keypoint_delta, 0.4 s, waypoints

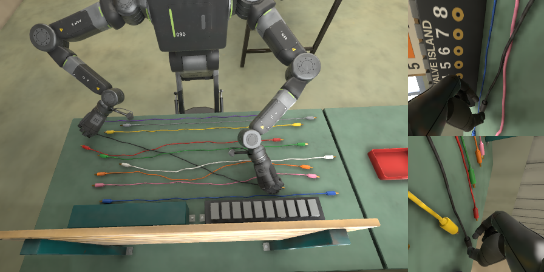R -540 785 488, -70 70 17, -26 -2 -97, 8, tips 15 30 125, 15 63 125, 6 43 75, -10 40 66, -22 39 59. L 252 785 232, 71 69 -12, 15 2 99, 12, tips 15 -28 125, 15 -66 125, 6 -44 75, -10 -40 66, -21 -39 60. Base. Camera 809, -3 87 50, 100 3 0

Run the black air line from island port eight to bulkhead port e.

R500510500502500503499500495t500500500i499501500m500500500r500500500l500500500 L500510500500501495501501504t500498500i500502500m500500499r500500500l500500501 B500500500
